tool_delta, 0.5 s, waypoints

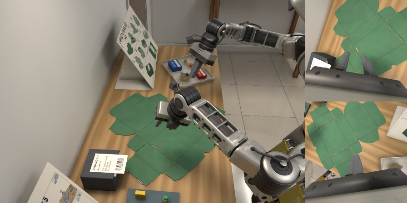R 145 664 958, -41 89 -22, -49 -1 87, 0. L 18 680 682, -31 87 39, 94 33 0, 38. Base. Camera 1688, -2 64 77, 100 3 0

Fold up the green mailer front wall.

R500500500 L493443510525500432484 B500500500
